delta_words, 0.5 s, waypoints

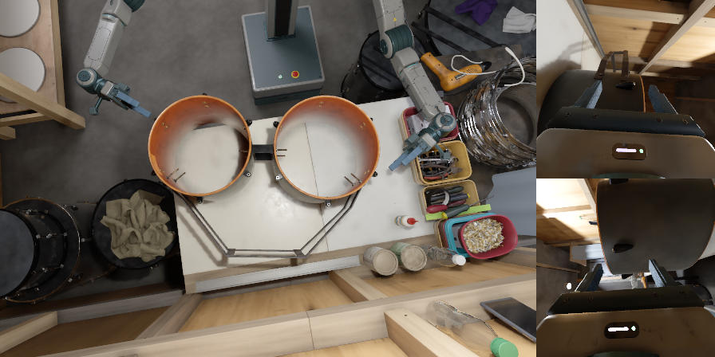R -433 972 370, 88 0 -48, 0 100 0, 84. L 444 983 179, -75 0 -66, 0 -100 0, 85. Camera 1182, 0 99 13, 100 0 0

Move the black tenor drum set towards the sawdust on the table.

R right 27 up 9 near 24 close 7 L left 50 up 7 near 18 close 8
